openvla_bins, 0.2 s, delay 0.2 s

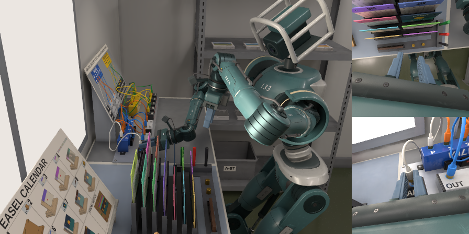R -147 122 1522, -96 26 13, 1 -41 91, 14. L 109 15 1163, -19 87 45, 32 -38 87, 32. Base. Camera 807, 2 -91 -41

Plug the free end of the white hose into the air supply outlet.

128 131 129 128 128 128 15 128 128 128 128 128 128 74 128 128 128
